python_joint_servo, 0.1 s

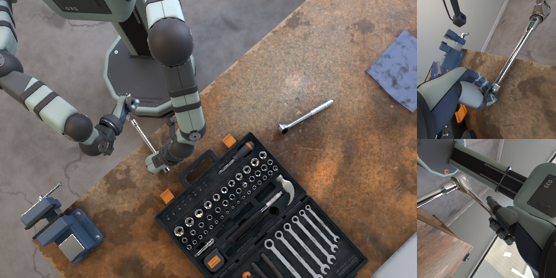R joints 100 -11 74 55 59 -77 123, 380 174 91, -27 83 -49, -90 -40 -19, 0, tips 53 82 65, 19 37 49, 4 36 44, -10 34 39. L joints 128 13 -10 93 -36 -20 -63, 541 219 16, 2 6 -100, -46 89 4, 15, tips 13 -25 104, 16 -54 105, 3 -52 105, -11 -49 102. Torso joints 725. Camera 568 378 984, -11 -1 -99, -6 100 0
right.servo_j([1.745, -0.192, 1.286, 0.962, 1.032, -1.337, 2.148])
right.gripper.move(0.000)
right.move_thumb(0.053, 0.082, 0.065)
right.move_index(0.019, 0.037, 0.049)
right.move_middle(0.004, 0.036, 0.044)
right.move_ring(-0.010, 0.034, 0.039)
left.servo_j([2.242, 0.231, -0.182, 1.615, -0.628, -0.355, -1.105])
left.gripper.move(0.015)
left.move_thumb(0.013, -0.025, 0.104)
left.move_index(0.016, -0.054, 0.105)
left.move_middle(0.003, -0.052, 0.105)
left.move_ring(-0.011, -0.049, 0.102)
torso.move(0.725)

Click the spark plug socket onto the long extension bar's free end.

right.servo_j([1.755, -0.196, 1.279, 0.962, 1.019, -1.334, 2.133])
right.move_thumb(0.054, 0.080, 0.067)
right.move_index(0.019, 0.038, 0.047)
right.move_middle(0.004, 0.038, 0.044)
right.move_ring(-0.010, 0.037, 0.039)
left.servo_j([2.240, 0.230, -0.180, 1.618, -0.629, -0.354, -1.106])
left.gripper.move(0.001)
left.move_thumb(0.015, -0.055, 0.091)
left.move_index(0.017, -0.036, 0.098)
left.move_middle(0.004, -0.043, 0.101)
left.move_ring(-0.010, -0.045, 0.100)
